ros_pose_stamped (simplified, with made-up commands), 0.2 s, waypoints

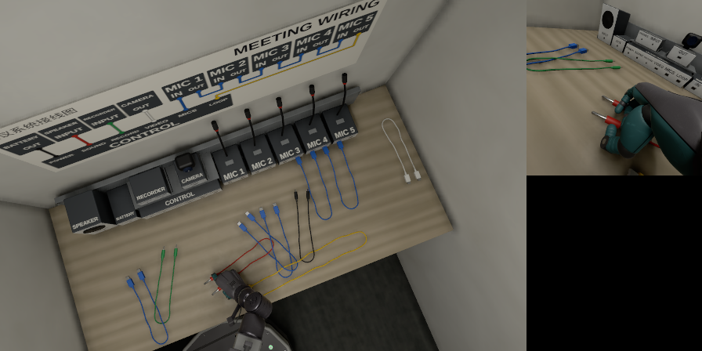R 475 -195 10, -7 33 -94, 97 25 1, 9, tips 18 28 104, 18 67 105, 6 36 87, -9 32 78, -19 32 70. Base. Camera 546 -397 1404, 17 -7 -98, -42 -91 0
pose: {position: {x: 0.4752, y: -0.1952, z: 0.0096}, orientation: {x: -0.604, y: -0.778, z: -0.111, w: 0.132}}
gripper: {position: 0.0091}
thumb: {thumb_x: 0.0178, thumb_y: 0.0277, thumb_z: 0.1042}
index: {index_x: 0.0178, index_y: 0.0673, index_z: 0.1054}
middle: {middle_x: 0.0063, middle_y: 0.0362, middle_z: 0.0867}
ring: {ring_x: -0.0089, ring_y: 0.0317, ring_z: 0.0783}
little: {little_x: -0.0186, little_y: 0.0321, little_z: 0.0704}
base: {forward: 0.0000, left: 0.0000, turn_left: 0.000}

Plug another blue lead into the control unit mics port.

pose: {position: {x: 0.4745, y: -0.1936, z: 0.0043}, orientation: {x: -0.603, y: -0.778, z: -0.111, w: 0.132}}
gripper: {position: 0.0094}
thumb: {thumb_x: 0.0179, thumb_y: 0.0272, thumb_z: 0.1044}
index: {index_x: 0.0176, index_y: 0.0671, index_z: 0.1052}
middle: {middle_x: 0.0062, middle_y: 0.0368, middle_z: 0.0864}
ring: {ring_x: -0.0091, ring_y: 0.0311, ring_z: 0.0769}
little: {little_x: -0.0179, little_y: 0.0328, little_z: 0.0708}
base: {forward: 0.0001, left: -0.0001, turn_left: 0.000}
